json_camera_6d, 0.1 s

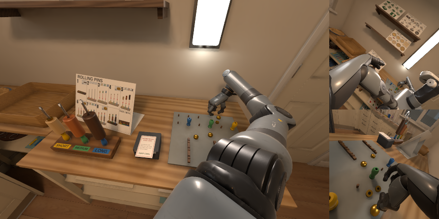R 319 30 751, 4 85 52, -98 14 -15, 20, tips 18 21 108, 26 71 109, 6 44 74, -13 40 66. L -282 165 -164, 81 -16 56, 55 54 -64, 96, tips 17 13 122, 29 -106 123, 6 -107 125, -18 -107 121. Base. Head -49 40. Camera 568, 0 -77 -64
{"right": {"position": [0.319, 0.030, 0.751], "rotation": [0.196, 0.503, -0.842, -0.980, 0.139, -0.146], "gripper": 0.020, "thumb": [0.018, 0.021, 0.108], "index": [0.026, 0.071, 0.109], "middle": [0.006, 0.044, 0.074], "ring": [-0.013, 0.040, 0.066]}, "left": {"position": [-0.282, 0.165, -0.164], "rotation": [0.206, -0.826, -0.525, 0.548, 0.542, -0.637], "gripper": 0.096, "thumb": [0.017, 0.013, 0.122], "index": [0.029, -0.106, 0.123], "middle": [0.006, -0.107, 0.125], "ring": [-0.018, -0.107, 0.121]}, "base": [0.000, 0.000, 0.000], "head": [-0.862, 0.696]}

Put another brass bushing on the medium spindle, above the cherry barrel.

{"right": {"position": [0.329, 0.041, 0.756], "rotation": [0.197, 0.504, -0.841, -0.979, 0.145, -0.142], "gripper": 0.020, "thumb": [0.018, 0.022, 0.108], "index": [0.026, 0.071, 0.109], "middle": [0.006, 0.044, 0.075], "ring": [-0.013, 0.040, 0.067]}, "left": {"position": [-0.282, 0.165, -0.164], "rotation": [0.205, -0.826, -0.526, 0.548, 0.542, -0.638], "gripper": 0.096, "thumb": [0.017, 0.013, 0.122], "index": [0.029, -0.106, 0.123], "middle": [0.006, -0.107, 0.125], "ring": [-0.018, -0.107, 0.121]}, "base": [0.000, 0.000, 0.000], "head": [-0.864, 0.695]}
